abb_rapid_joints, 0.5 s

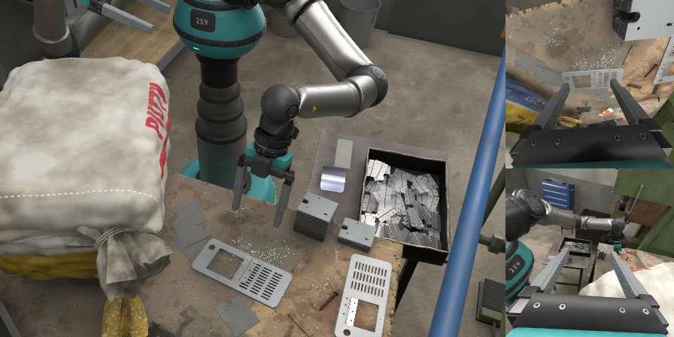R joints 49 28 -9 127 -69 86 -16, 279 1 369, -11 94 -31, 99 14 7, 80. L joints 40 57 -30 107 61 -92 26, 455 293 105, 34 -3 -94, 9 100 0, 80. Torso joints 187. Camera 1036 506 859, -65 -25 -71, -38 93 2
T_ROB_R: MoveAbsJ [48.6,27.6,-8.9,127.1,-68.8,86.2,-16.2], vmax, fine, tool0;
T_ROB_R: g_MoveTo 80.0;
T_ROB_L: MoveAbsJ [40.2,57.3,-30.3,107.1,60.7,-92.1,26.1], vmax, fine, tool0;
T_ROB_L: g_MoveTo 80.0;
Set_torso [187.2];

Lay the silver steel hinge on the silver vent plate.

Stop;
